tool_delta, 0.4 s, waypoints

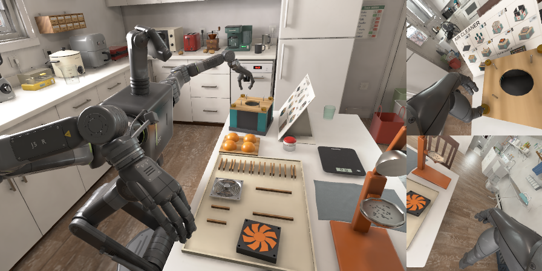R -96 384 372, 0 100 0, 85 0 -53, 96, tips 15 -12 123, 21 106 124, 4 106 125, -13 107 122, -28 104 102. L 236 488 1509, 1 100 0, -99 1 -11, 36, tips 15 -21 125, 24 -72 125, 6 -72 125, -10 -40 66, -22 -39 59. Base. Camera 1452, -3 47 88, 100 6 0

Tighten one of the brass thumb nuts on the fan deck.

R500500500500500500500 L540437494499499442499t501500500i500500500m499500500r500500500l500500500 B500500500
